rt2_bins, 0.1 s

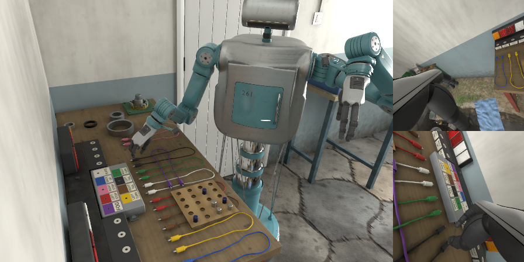R 403 -430 912, -11 -33 -94, 91 -41 3, 13, tips 15 27 125, 16 67 125, 6 43 74. L 489 265 1215, 0 0 -100, -100 0 0, 96, tips 15 12 123, 21 -106 124, 4 -106 125. Base. Camera 1286 83 1578, -84 -25 -49, -30 95 3

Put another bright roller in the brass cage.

0 139 145 127 127 128 136 222 128 128 128 128 128 128 128 128 128 128 128 128 128 128 128 0 128 128 128 128 128 128 128 128 128 128 128 128
